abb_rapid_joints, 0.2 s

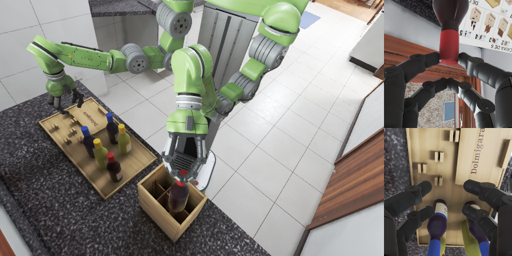R joints 36 4 83 28 115 154 -85, 464 -478 204, 0 0 -100, -96 28 0, 38, tips 19 -27 146, 18 27 147, -18 27 147, -18 -27 147. L joints -24 36 41 74 93 137 60, 676 83 444, 71 28 -65, -37 93 0, 18, tips 19 17 146, 18 -16 146, -18 -6 145, -18 4 145. Torso joints 840. Base. Camera 890 113 874, -63 -11 -77, -34 93 15
T_ROB_R: MoveAbsJ [36.3,3.6,83.4,28.0,114.9,153.8,-85.3], vmax, fine, tool0;
T_ROB_R: g_MoveTo 37.8;
T_ROB_R: Set_thumb [18.7,-26.8,146.4];
T_ROB_R: Set_index [18.4,27.0,146.6];
T_ROB_R: Set_middle [-18.4,26.5,147.0];
T_ROB_R: Set_ring [-18.4,-26.9,146.5];
T_ROB_L: MoveAbsJ [-24.1,35.7,40.8,74.0,93.2,137.0,59.8], vmax, fine, tool0;
T_ROB_L: g_MoveTo 17.7;
T_ROB_L: Set_thumb [18.6,17.4,145.9];
T_ROB_L: Set_index [18.4,-16.2,145.9];
T_ROB_L: Set_middle [-18.4,-5.8,145.3];
T_ROB_L: Set_ring [-18.4,3.7,145.2];
Set_torso [839.5];
Set_base [0.0,0.0,0.0];

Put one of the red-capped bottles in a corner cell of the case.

T_ROB_R: MoveAbsJ [36.5,3.4,83.5,28.0,114.9,153.8,-85.4], vmax, fine, tool0;
T_ROB_R: g_MoveTo 37.9;
T_ROB_R: Set_thumb [18.7,-26.6,146.8];
T_ROB_R: Set_index [18.4,27.1,146.5];
T_ROB_R: Set_middle [-18.4,26.7,147.0];
T_ROB_R: Set_ring [-18.4,-27.2,146.7];
T_ROB_L: MoveAbsJ [-22.4,35.1,39.3,75.1,94.7,135.1,61.8], vmax, fine, tool0;
T_ROB_L: g_MoveTo 2.7;
T_ROB_L: Set_thumb [18.4,-6.9,134.0];
T_ROB_L: Set_index [18.4,17.8,126.8];
T_ROB_L: Set_middle [-18.4,25.1,125.3];
T_ROB_L: Set_ring [-18.4,-27.1,124.3];
